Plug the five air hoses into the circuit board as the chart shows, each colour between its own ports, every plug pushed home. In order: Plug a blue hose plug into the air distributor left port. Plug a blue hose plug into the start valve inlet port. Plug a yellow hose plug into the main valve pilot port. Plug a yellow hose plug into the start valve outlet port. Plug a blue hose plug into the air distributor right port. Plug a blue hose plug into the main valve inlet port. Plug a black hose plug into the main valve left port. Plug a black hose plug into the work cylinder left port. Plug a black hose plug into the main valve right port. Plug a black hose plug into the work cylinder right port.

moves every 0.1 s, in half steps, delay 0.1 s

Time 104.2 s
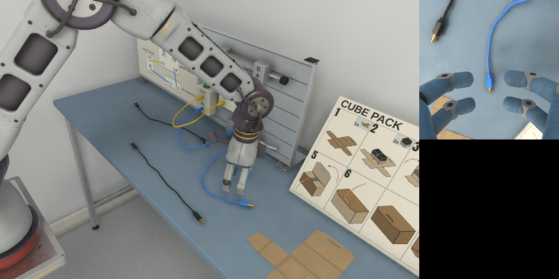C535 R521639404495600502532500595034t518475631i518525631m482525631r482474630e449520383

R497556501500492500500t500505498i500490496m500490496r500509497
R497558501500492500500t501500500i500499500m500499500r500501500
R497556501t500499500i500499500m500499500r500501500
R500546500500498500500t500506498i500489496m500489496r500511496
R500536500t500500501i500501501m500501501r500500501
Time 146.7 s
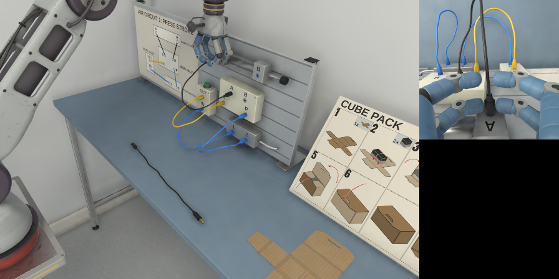C535 R503590485498600498434500575020t518480631i518517630m482519629r482482629e437526418

R495476496501496498500r500498500
R490456491503494497500m500499500r500501500
R472460475509488490500t500501500i500499500m500499500
R454476458516480482500
R443490453522476476500
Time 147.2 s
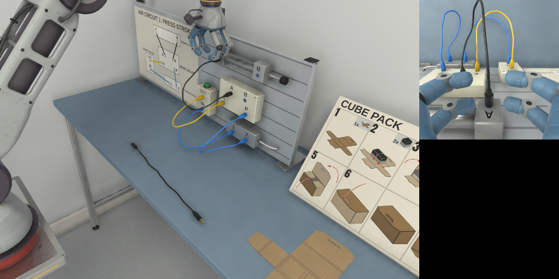C535 R500583482502600501430500572035t518474631i518526631m482526631r482474630e432520414

R444512457526474470500
R443526461525472466500
R440534463525472466500
R438540464521468465500
R435548465515464465500
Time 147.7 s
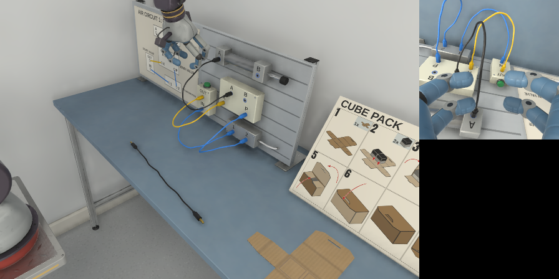C535 R485586472526593527415508553035t518475631i518526630m482525631r482475630e406501388

R434560469508460469500
R436570471495456475500
R438578476485454481500
R444584485477454487500
R451580489470458495500
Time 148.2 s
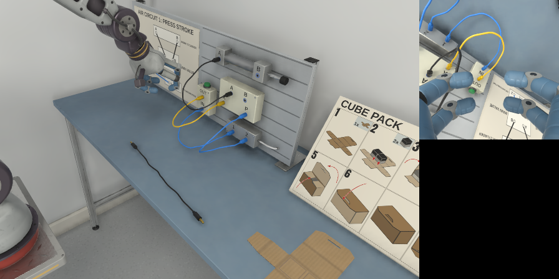C535 R468603464535584542406530517035t518475631i518526630m482525631r482475630e395497377

R458572493465464506500
R464564495460468513500
R465560497457468516500
R463562497457470516500
R461570496459470517500
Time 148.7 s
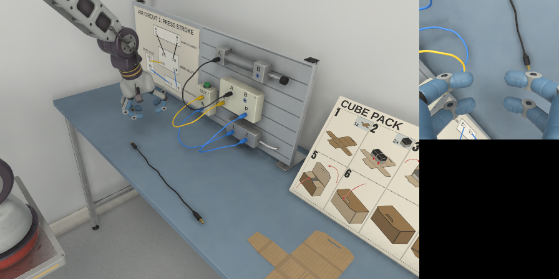C535 R455622461517596522406523473035t518475631i518526630m482525631r482475630e402500389

R461574496464470514500
R463572497474474511500
R471564497485480508500
R484552499492488504500
R492536500497494501500
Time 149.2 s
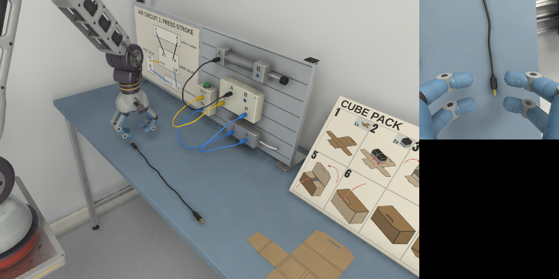C535 R445641460503600497415501447035t518475631i518526630m482525631r482475630e410508407

R496518499
hold
hold
R500520500500498500500t500501500i500499500m500499500r500501500
R501540498500494500500t500504500i500495500m500496500r500504500
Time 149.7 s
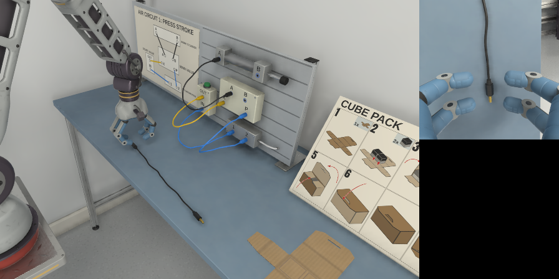C535 R444646459503600495417500444035t518475631i518526630m482525631r482475630e411510410

R503546499500494500500t500505498i500491497m500491497r500509497
R503540499500496500500t501500500i500499500m500499500r500501500
R501536498t500501500i500499500m500499500r500501500
R500526500t500506498i500490496m500490496r500510496
R500514500t500500501i500500501m500500501r500500501
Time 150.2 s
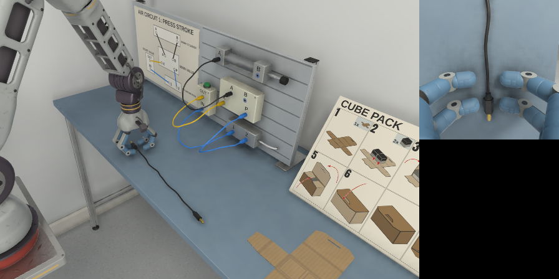C535 R444657459503600495419500441027t519478630i518521630m482521630r482479630e415515417

Rt500501500i500498500m500498500r500502500
Rt500497502i500506503m500506503r500495503
Rt500499500m500507503r500495502
Rt500502500i500499501m500502503r500499502
Rt500506500i500495500m500497502r500503501
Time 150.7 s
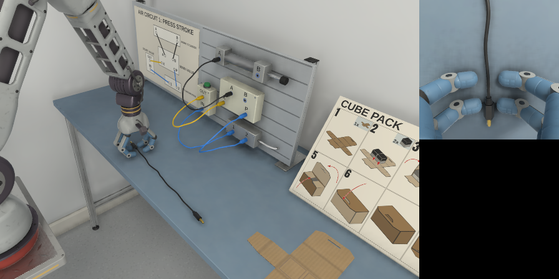C535 R444658459503600496419500441024t519479631i518520630m482518629r482482629e416515418

Rt500507500i500495500
Ri500495500m500496501r500504501
Rt500503500i500495500m500496501r500504501
Rt500503500i500495500m500496501r500504501
Rt500503500i500495500m500496501r500505501
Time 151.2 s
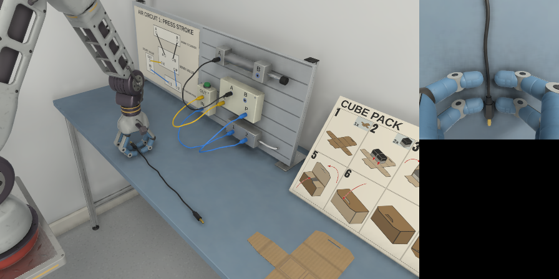C535 R444658459503600496419500441011t519486631i518514630m482515630r482485630e416515418

Rt500503500i500495500m500501501r500500501
Rt500503500i500495500r500499500
Rt500504500i500495500m500501500
Rt500504500i500495500
Rt500504500i500495500
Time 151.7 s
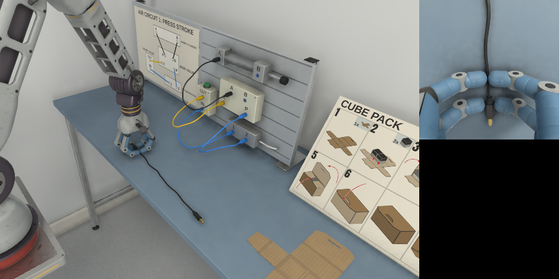C535 R444658459503600496419500441000t519491631i518507631m482514630r482486630e416515418

Rt500505499i500494499
Rt500504497i500493496m500495498r500505498
Rt500513490i500480485m500482489r500519489
Rt500521482i500470472m500471478r500529477
Rt500523480i500468468m500470475r500531474
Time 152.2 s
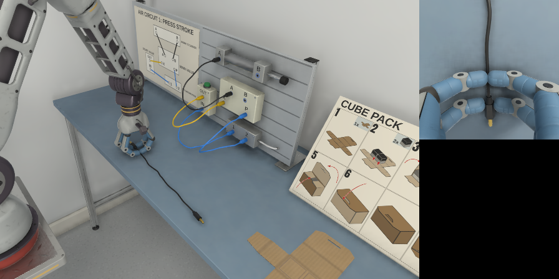C535 R444658459503600495419500441000t519492631i518506631m482512629r482488629e416515418

Rt500521482i500470472m500472479r500528478
Rr500528479
Ri500469471
Rt500521481r500529478
R501498498t500522481i500468470m500471478
R503478497500502500500i500468469r500530477
R509452492501506498500m500471476r500530476
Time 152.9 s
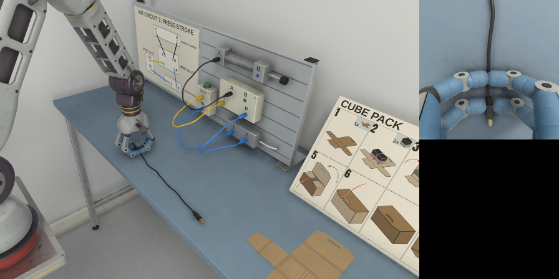C535 R444658459503600496419500441000t519493631i518505630m482511628r482489628e416515417

R528436477508514496500m500470476
R546432460513522493500
R558436449519530491500
R565444445525534487500
R569450442528536484500
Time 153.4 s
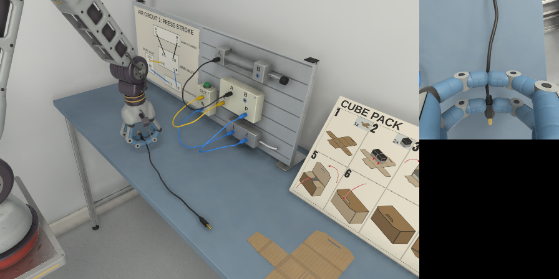C535 R454642451508600505411509456000t519493631i518505631m482511629r482489629e412506401

R566452443530540484500t499523480
R566452443528542486500i500468469
R568452444525544487500m500470475r500531475
R570452442520546490500
R572450443517548493500
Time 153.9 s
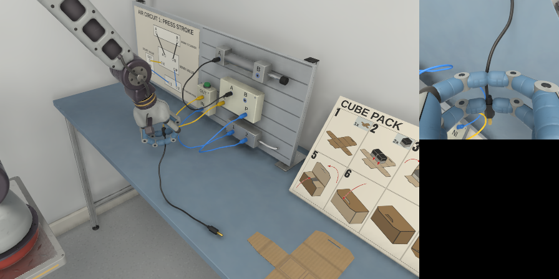C535 R472629436527593524404528497000t518493631i518505630m482511629r482489629e405500382

R573448447516548497500t500523480
R576448459515546500500
R581458490509544511500
R581468523503542524500
R567480553496538532500
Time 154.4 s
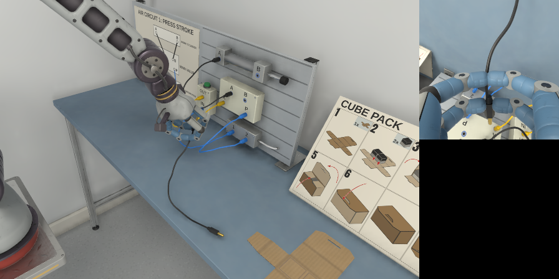C535 R493615426537590522413525542000t518493631i518505631m482511629r482489629e405499377

R552488569491534537500
R543496576486532539500
R541500578484530537500
R540500573487526529500
R540500565489520522500
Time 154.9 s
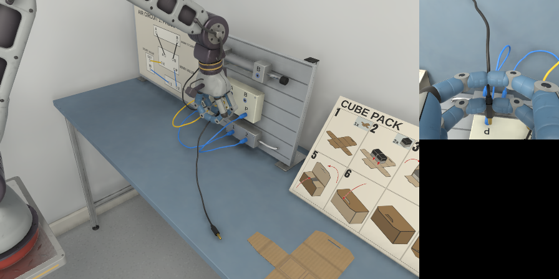C535 R507613443509600504427504568000t518493631i518505631m482511629r482489629e429510394

R534502551494514513500
R529504536499508504500
R517500518500504500500
hold
hold
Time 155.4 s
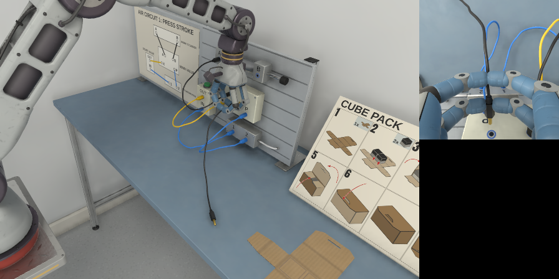C535 R516613455498600498435500576000t518493631i518505631m482511629r482489629e442522405

hold
R499500502
R505500506
R512500510
R515502513500498500500
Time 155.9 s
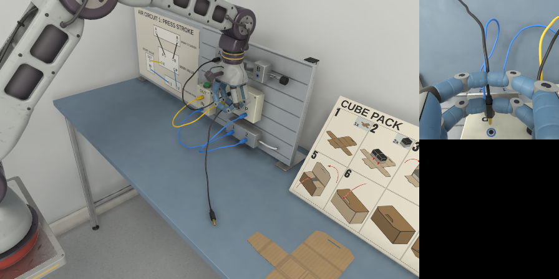C535 R516613455498600498435500576000t518493631i518505631m482511629r482489629e442522405

R512500514
R511500512
R508500507
R507500504
R505500504
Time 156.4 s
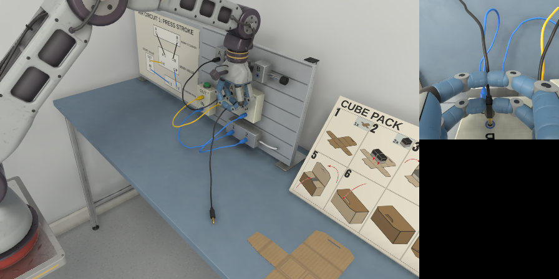C535 R519613458498600498435500576000t518493631i518505631m482511629r482489629e445525407

R505500506
R505500506
hold
Rr500531474
hold
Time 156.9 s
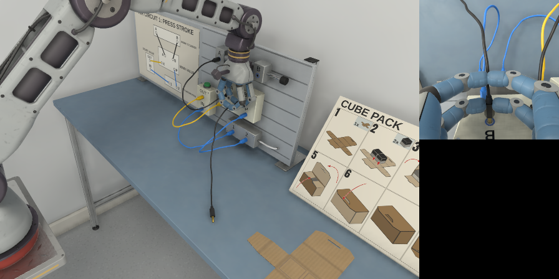C535 R520613459498600498435500576000t518493631i518505631m482511629r482489629e446527408

hold
R508500507503500499500
R513500511504500495500
R517500514504500493500
R515500513506500494500
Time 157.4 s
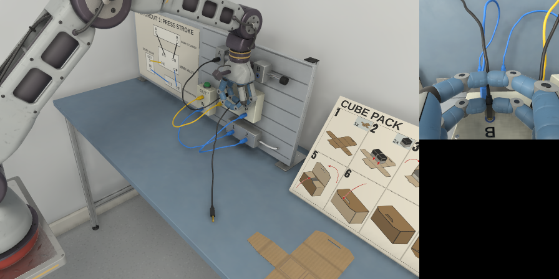C535 R522614460500600499435500576000t518493631i518505631m482511629r482489629e446527408

R515500513
R517498514504500495500
hold
hold
R506500506
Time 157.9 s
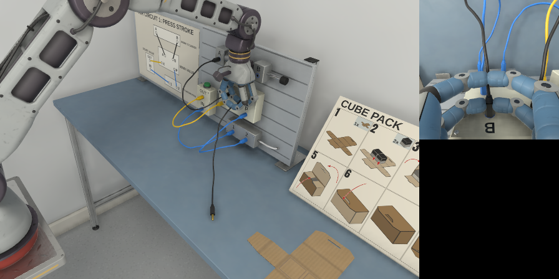C535 R523614461503600502435500576000t518493631i518505631m482511629r482489629e445526408

R503500503
R501500503
hold
hold
R502500501t500520482i500471473m500472478r500528478
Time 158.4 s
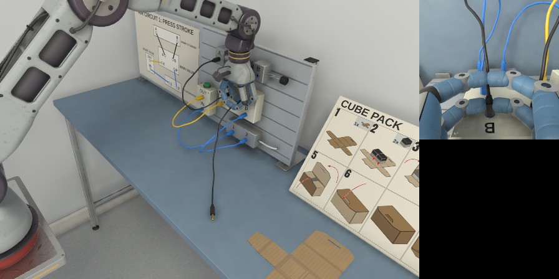C535 R523614461503600502435501576000t518493631i518505631m482511629r482489629e445526408

R500498500t500506492i500488488m500487490r500514490
Rt500489498i500511498m500506499r500494499
Rt501482501i500520500m500514501r500486501
Rt501480503i500523502m500516502r500484502
R498496499t500489502i500515502m500512502r500488502
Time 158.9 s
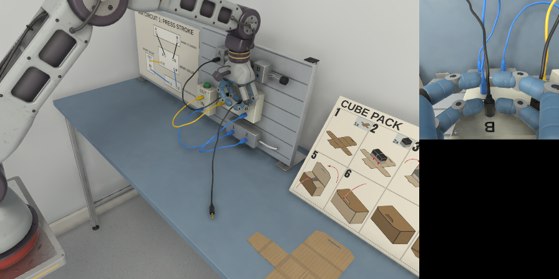C535 R523613461504600502435501576020t518480630i518516630m482518629r482482629e445526408

R495476496502506501500t500497500i500505501m500504501r500496501
R488456492503512497500t500501499
R472458476509524490500t500502499i500499500r500501500
R455474463518536483500
R453488456524540478500
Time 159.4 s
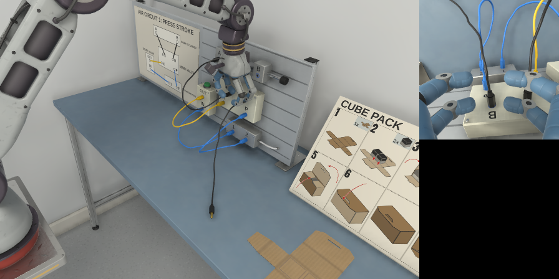C535 R519606458509599507446499584035t519475631i518525631m482525631r482475631e439520403

R459500456526540477500
R468508456527540479500
R471508458529540480500
R475512459531542482500
R478512457531542487500
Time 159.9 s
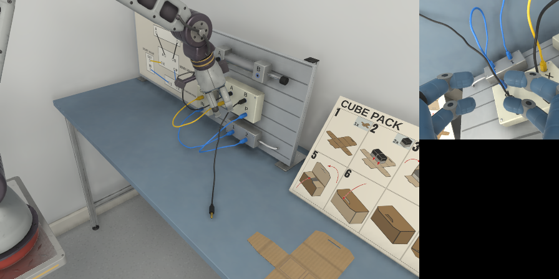C535 R509607447535591522481484597034t518475630i518525631m482525631r482475631e419504388

R480514456530542492500
R480516456528544498500
R485520455525546506500
R488522457524546512500
R492526458520546517500
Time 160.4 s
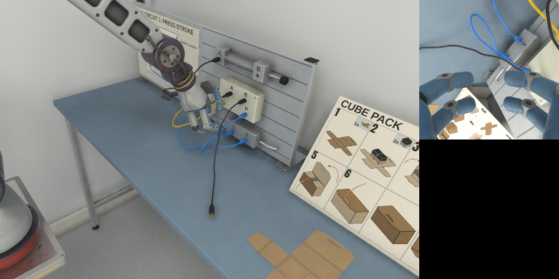C535 R505611435549583526521460589034t518475630i518525631m482525631r482475631e409500380

R496528459517548518500
R500532458517548520500
R504532459517546520500
R506534460514546523500
R506534462510546528500
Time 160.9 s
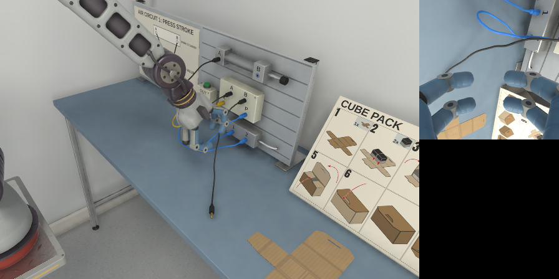C535 R504619423544588520564454562034t518475630i518525631m482525631r482475631e412501379

R509534463507544532500
R509534463504542533500
R509536463502542532500
R510538461501542532500
R509542457499542531500
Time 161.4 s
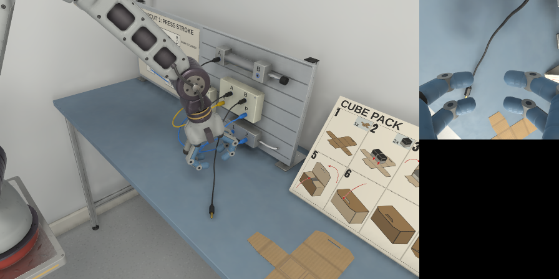C535 R505629413523597510593476527034t518475630i518525631m482525631r482475631e423505381

R510546455499542531500
R509550457499538525500
R508550461498534518500
R507546471500526513500
R505540483500516506500
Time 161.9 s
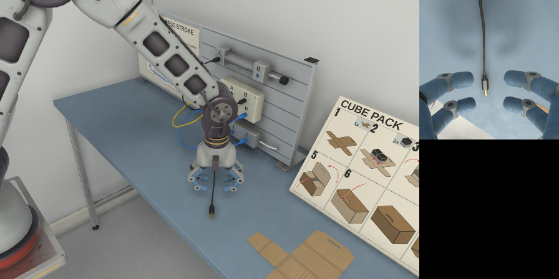C535 R507642401502600505600499491034t518475630i518525631m482525631r482475631e438512381

R502524492
R499508497500502500500
hold
hold
R496518507499494497500t500501500i500498500m500498500r500502500
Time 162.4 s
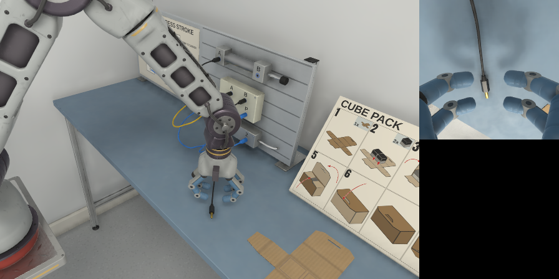C535 R507646400500600505599501486034t518475630i518525631m482525631r482475631e443515380

R489538513499486497500t500504500i500496500m500496500r500504500
R489546513500486500500t500505498i500490496m500491496r500509496
R493544508500490500500t500499500i500499500m500499500r500501500
R497536503500494500500t500499500i500499500m500499500r500501500
R498526499t500506498i500490496m500490496r500510496
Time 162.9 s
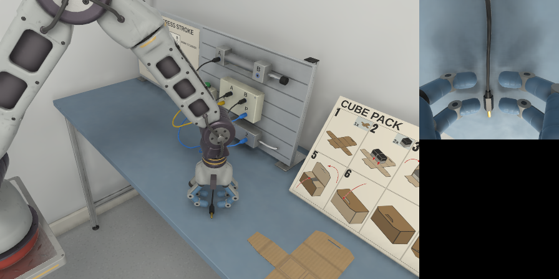C535 R505656402501600505600500496025t518478630i518519629m482520629r482480629e447518383

R500514500t500500501i500501501m500500501r500500501
Rt500500501
R500500500m500506503r500494503
Rr500495503
Rt500502500i500498500m500499501r500500502
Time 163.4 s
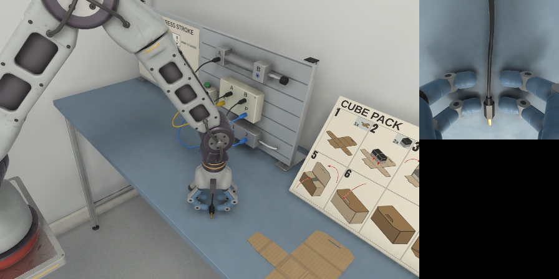C535 R505658402500600505600500496025t518479631i518520630m482519630r482482629e449520384

Rt500506500i500495500m500496501r500503501
Rt500507500r500504501
Ri500495500m500495500r500504501
Rt500503500i500495500m500495500r500504501
Rt500502500i500495500m500495500r500504501
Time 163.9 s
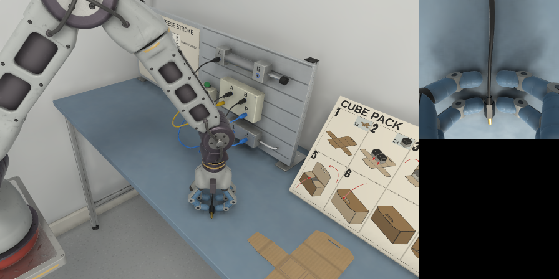C535 R505658402500600505600500496014t518486631i518515631m482515630r482485630e449520384

Rt500503500i500495500m500495500r500504500
Rt500503500i500495500m500501500r500499500
Rt500504500i500495500m500501500r500499500
Rt500504500i500495500
Rt500504500i500495500
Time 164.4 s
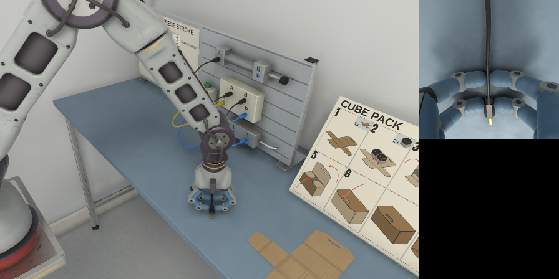C535 R505658402500600505600500496002t518490631i518508631m482513630r482486630e449520384

Rt500504500i500494500
Rt500505499i500494499
Rt500504496i500492495m500494497r500506498
Rt500514490i500479484m500480488r500519489
Rt500521482i500470472m500470477r500529478
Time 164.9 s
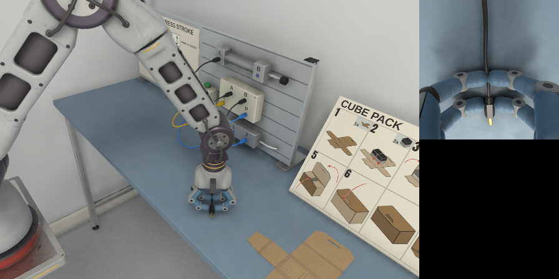C535 R505658402500600505600500496000t518491632i518506632m482513630r482487630e449520384

Rt500523480i500468468m500469473r500530475
Rt500520483i500471472m500469474r500529477
Rr500528480
Rm500470475
hold
R500494500
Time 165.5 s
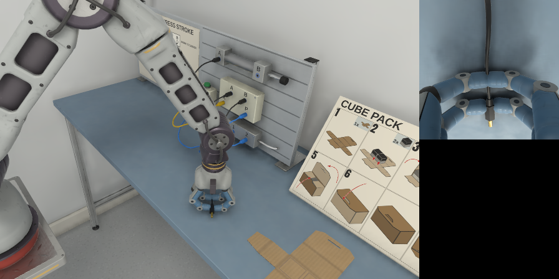C535 R505659402500600505600500496000t518495629i518503629m482511629r482490627e449520384

R500472500
R500446500
R500420500
R498404499
R498394499
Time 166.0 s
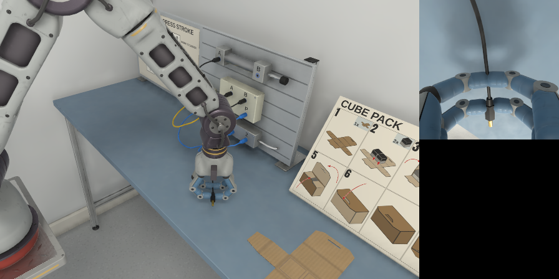C535 R505645402501600505600499496000t518495629i518504629m482511629r482490627e442515382

R498392499
R499392502
R499396502500496500500
R500408508501482490500
R497424516500466479500
